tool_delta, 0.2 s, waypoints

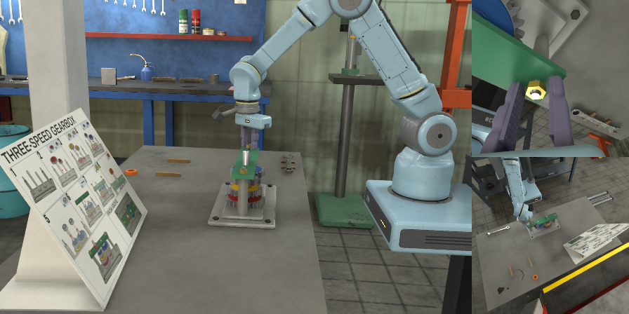R 36 306 1276, 0 100 0, -69 0 73, 27. Base. Camera 448, 1 26 96, 100 -2 0

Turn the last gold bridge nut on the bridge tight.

R507498500500500441500 B500501500
